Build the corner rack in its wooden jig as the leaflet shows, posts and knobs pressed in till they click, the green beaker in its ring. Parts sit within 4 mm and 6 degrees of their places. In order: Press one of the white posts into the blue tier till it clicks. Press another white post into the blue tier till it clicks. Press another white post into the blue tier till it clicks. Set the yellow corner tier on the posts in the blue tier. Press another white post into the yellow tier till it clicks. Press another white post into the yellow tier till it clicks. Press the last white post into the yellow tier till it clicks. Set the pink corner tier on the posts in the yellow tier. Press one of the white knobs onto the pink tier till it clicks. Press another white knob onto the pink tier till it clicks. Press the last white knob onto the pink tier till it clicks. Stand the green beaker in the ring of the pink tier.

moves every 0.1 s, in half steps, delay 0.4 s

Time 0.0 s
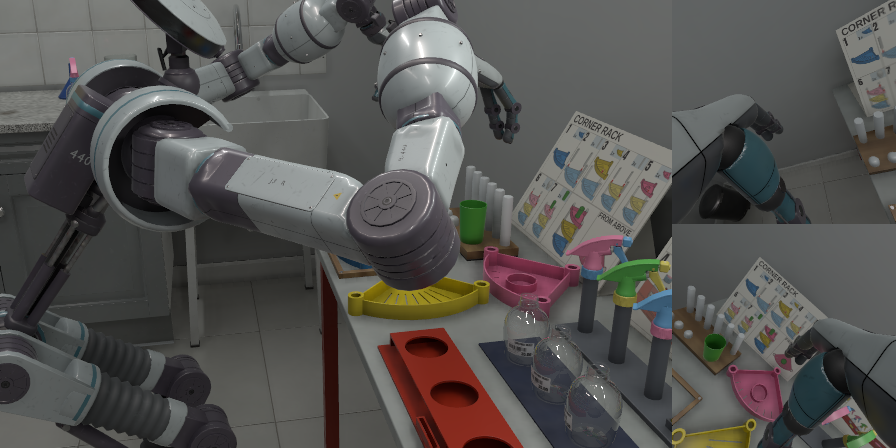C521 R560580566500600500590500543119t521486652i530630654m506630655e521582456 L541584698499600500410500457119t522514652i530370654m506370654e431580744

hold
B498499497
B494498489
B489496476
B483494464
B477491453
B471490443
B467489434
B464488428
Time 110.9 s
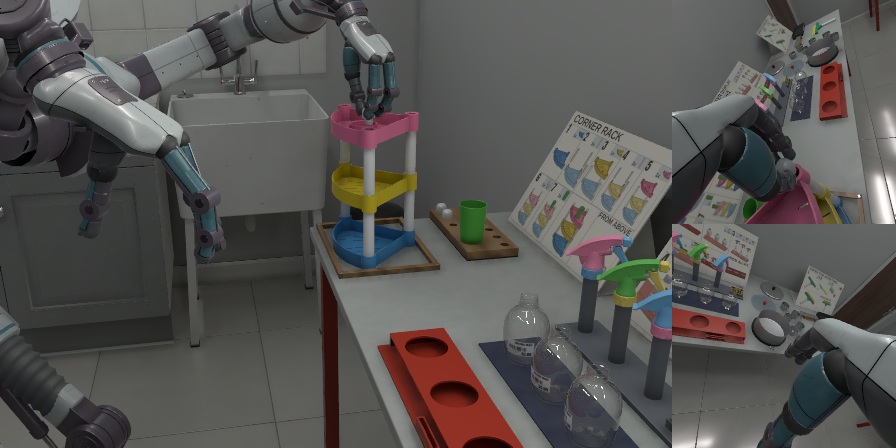C521 R453568422500600500594500466119t521486652i530630654m506630655e354581373 L516572594500600500437500578014t521461653i534428655m508426654e430551696

L500512500
L500512500
L500512500
L500512500
L500512500
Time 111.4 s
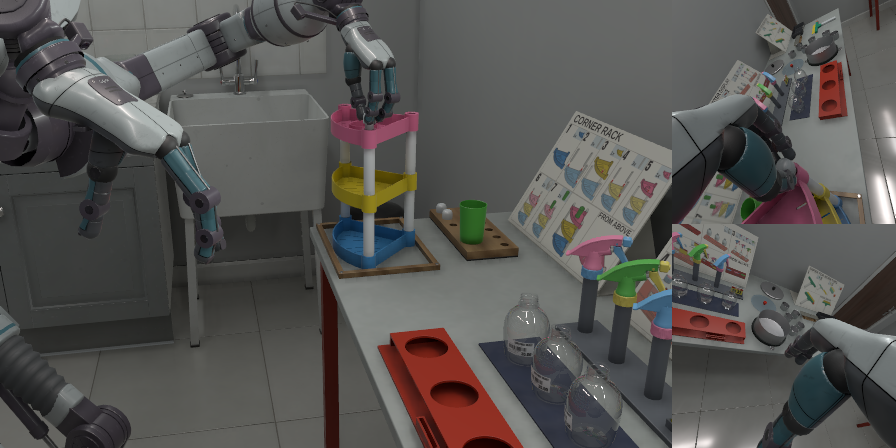C521 R453568422500600500594500466119t521486652i530630654m506630655e354581373 L516575594500600500437500578014t521461653i534428655m508426654e429553697

L500512500
L500516500
L502520501
L502526501
L502502501500500500500
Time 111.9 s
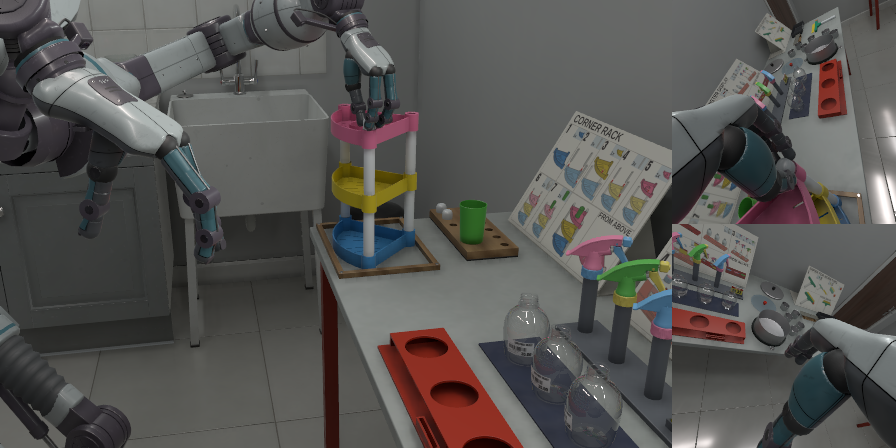C521 R453568422500600500594500466119t521486652i530630654m506630655e354581373 L516577594500600500437500578014t521461653i534428655m508426654e429554697

hold
hold
hold
hold
hold
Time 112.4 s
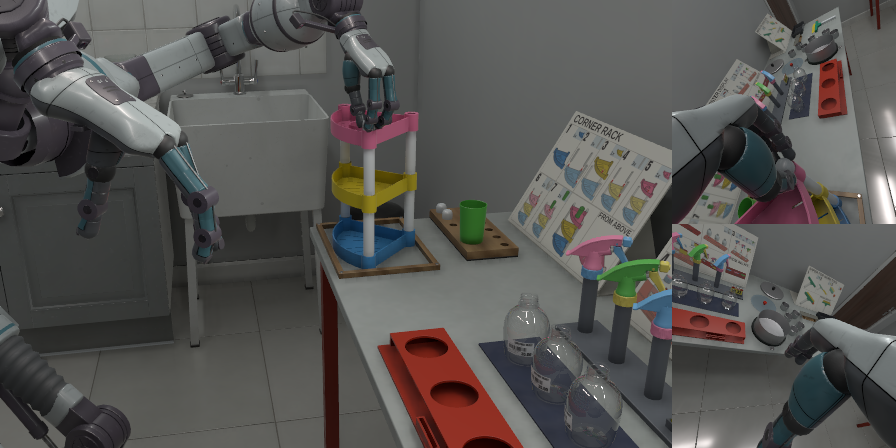C521 R452568422500600500594500466119t521486652i530630654m506630655e354581373 L516577593501600500437500578014t521461653i534428654m508426654e429554697

L502500501499500502500t501488497i499506498m500505498
Lt500497500i500501500m500501500
Lt500501500i500499500m500499500
hold
L500502500t500501500i500499500m500499500
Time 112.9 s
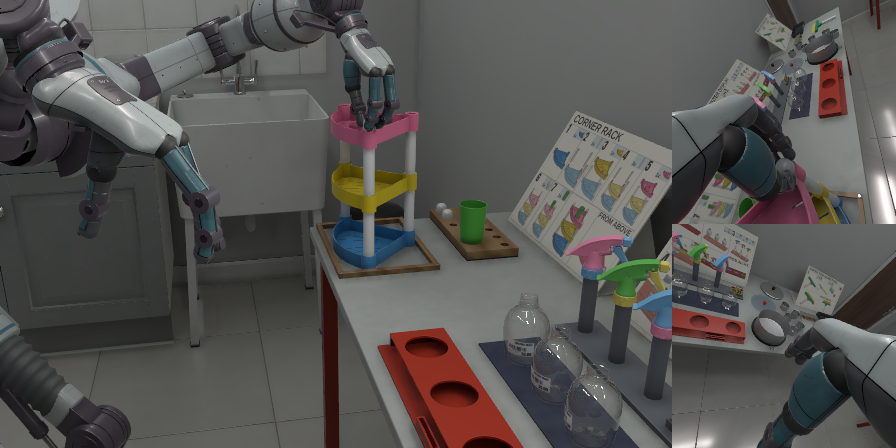C521 R453568422500600500594500466119t521486652i530630654m506630655e354581373 L516577593501600500437501578014t521461653i534428654m508426654e429554697

Lm500499500
Lt500504500i500496500m500496500
Lt500507499i500489499m500491500
Lt500507499i499487499m501490500
Lt500503500i499492500m501494500
hold
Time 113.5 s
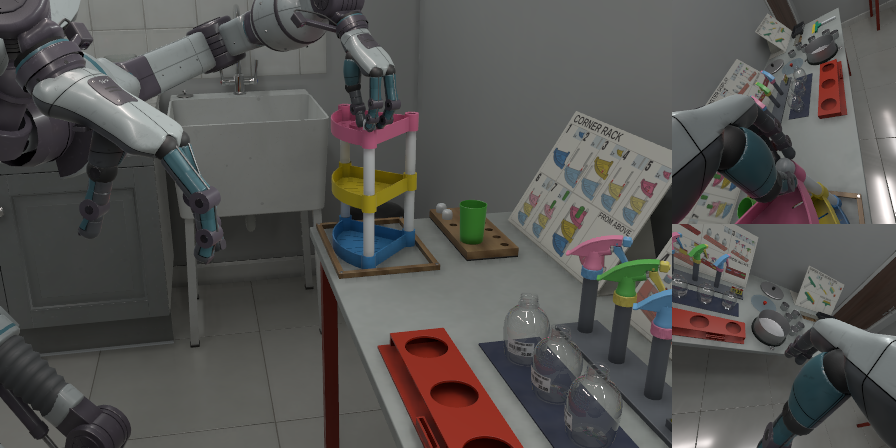C521 R453568422500600500594500466119t521486652i530630654m506630655e354581373 L516577594500600500437500578020t521464654i534425655m508423654e429554697

Li500501500
Li500501500
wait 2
L500476500t500501500i500499500
L502452504
L518442520
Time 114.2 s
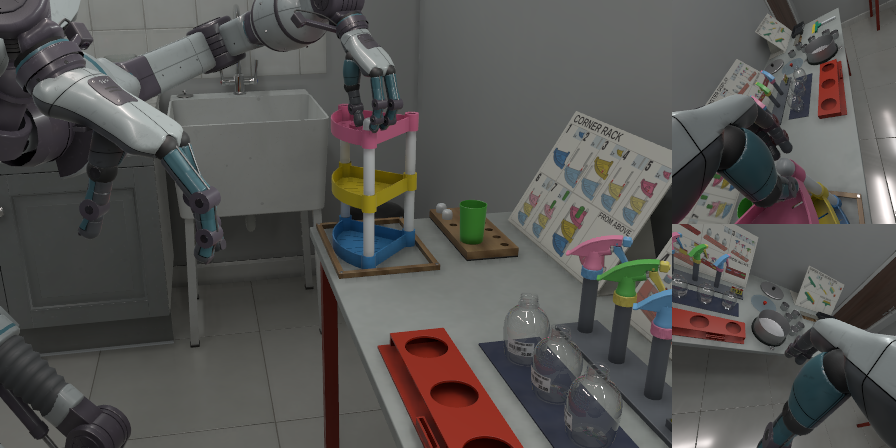C521 R453568422500600500594500466119t521486652i530630654m506630655e354581373 L516577594500600500437500578035t521470653i533415654m509414654e429554697

L537456543
L554478568
L565500582
L570512589502498501500
L568514588
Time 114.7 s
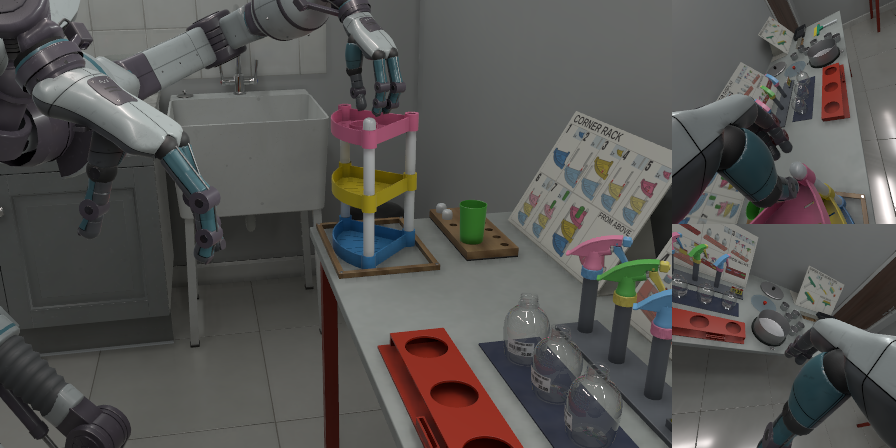C521 R453568422500600500594500466119t521486652i530630654m506630655e354581373 L518569596500600500437500578036t521471653i534414654m509414654e430551696

L566514587
L566516587
L565524586
L560538581
L553560570502498497500
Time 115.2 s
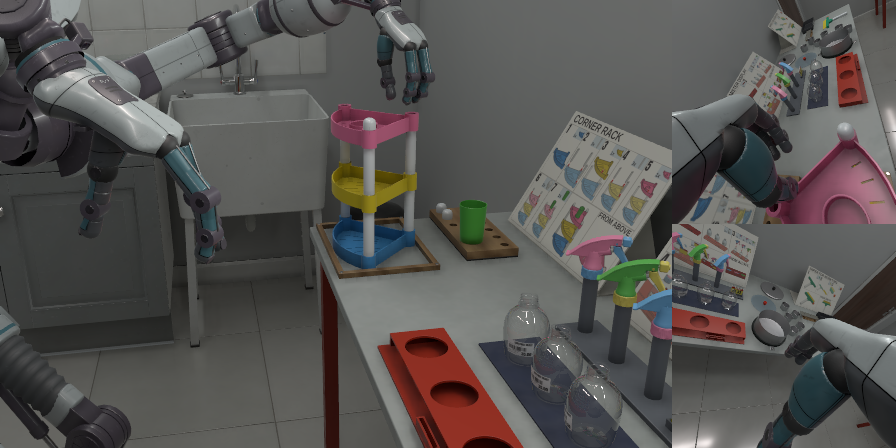C521 R453568422500600500594500466119t521486652i530630654m506630655e354581373 L535569617499600499437500577036t521471653i534414654m509414654e430550696

L543580557
L534596544e505530503
L528602538503500499500
L526604534
L525602532
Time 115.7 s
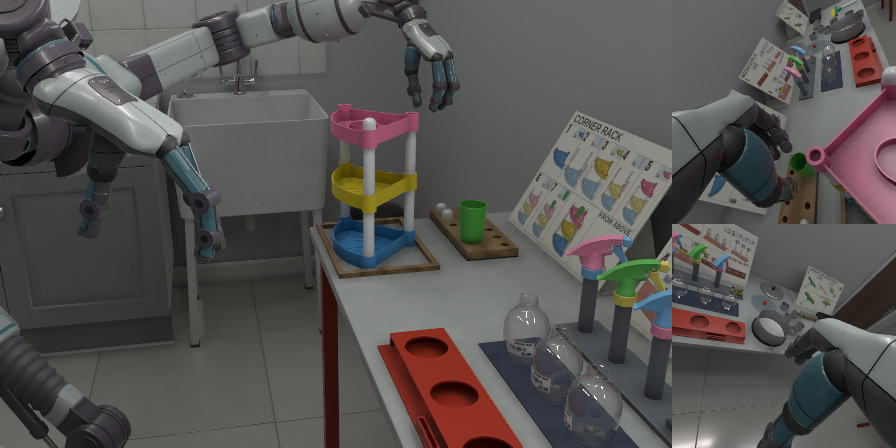C521 R453568422500600500594500466119t521486652i530630654m506630655e354581373 L551581638500600499436501577036t521471653i533414654m509414654e433551694

L524602533
L524602533
L526602534501498498500
L524600533
L523592531
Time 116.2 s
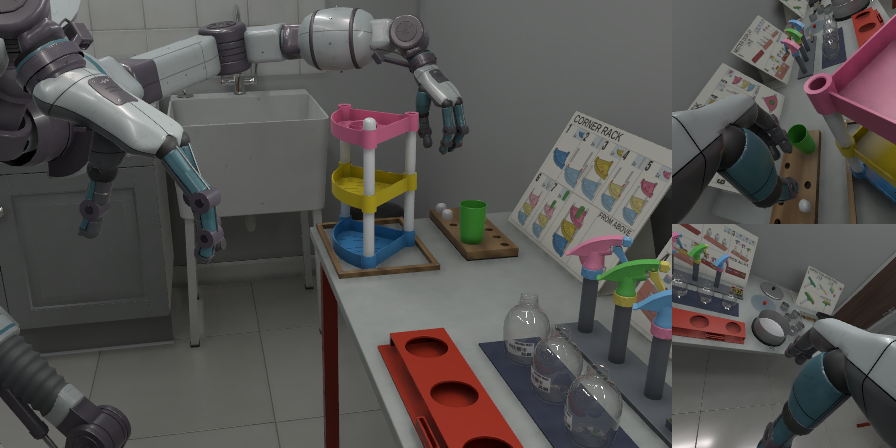C521 R453568422500600500594500466119t521486652i530630654m506630655e354581373 L557605646500600500436500577036t521471653i533414654m509414654e435555694

L518584528
L513566517
L506548509
L502524504
hold
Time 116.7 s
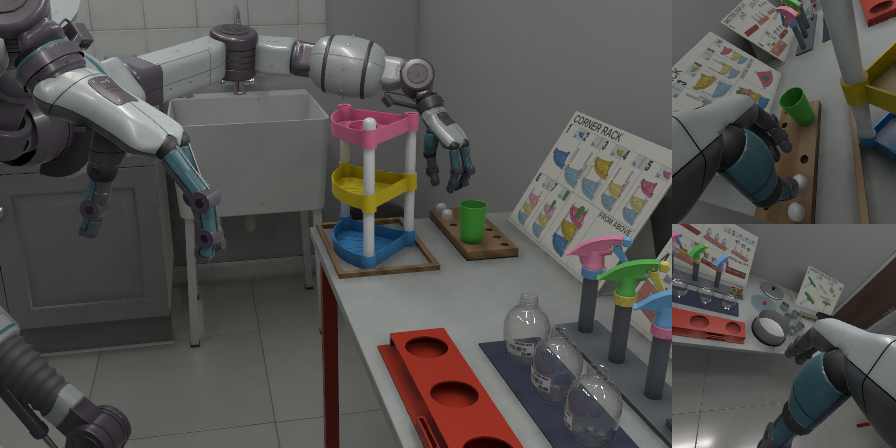C521 R453568422500600500594500466119t521486652i530630654m506630655e354581373 L564632655500600500436500577036t521471653i533414654m509414654e441558691

L500500500
hold
L501504498t500499500i500501500
L502516497t500496499m500501500
L502530492t500499500
